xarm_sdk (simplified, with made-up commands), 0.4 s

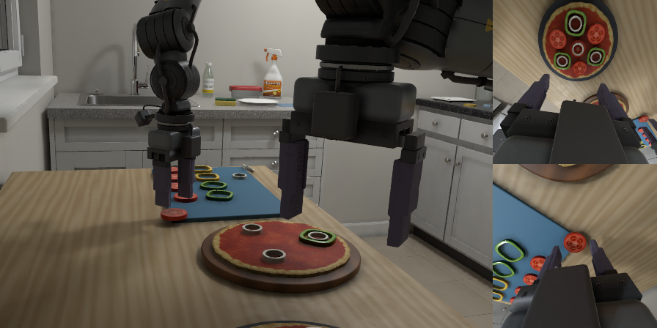R 416 -200 911, 0 0 -100, 71 71 0, 57. L 333 279 1034, 0 0 -100, 64 -77 0, 94. Base. Camera 543 667 1180, -28 -93 -23, -96 28 4
right.set_servo_cartesian([416.0, -200.4, 911.3, -179.9, -0.1, 135.0])
right.set_gripper_position(513)
left.set_servo_cartesian([332.9, 279.4, 1033.6, 179.9, -0.1, 39.5])
left.set_gripper_position(850)
base.move(0.0, 0.0, 0.0)

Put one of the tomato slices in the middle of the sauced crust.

right.set_servo_cartesian([416.0, -200.4, 906.8, -179.9, 0.0, 135.0])
left.set_servo_cartesian([332.9, 279.3, 1033.6, 179.9, -0.1, 39.5])
base.move(0.0, -0.1, 0.0)
